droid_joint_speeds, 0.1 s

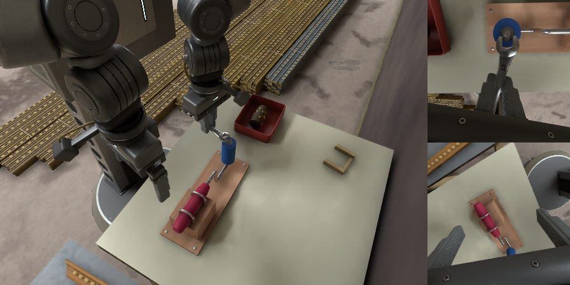R joints 127 31 -112 127 -70 24 98, 425 -206 233, 0 0 -100, -100 7 0, 110. L joints 109 2 -105 121 -68 9 25, 380 25 129, 0 0 -100, -5 -100 0, 12. Torso joints 714. Base. Camera 703 -339 682, -40 47 -79, 77 64 0

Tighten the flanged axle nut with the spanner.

[-0.01, 0.00, -0.01, -0.01, 0.00, 0.00, -0.01, 0.00, 0.03, 0.02, 0.02, -0.02, -0.01, 0.04, -0.03, 1.00, 0.000, 0.000, 0.000, 0.00]
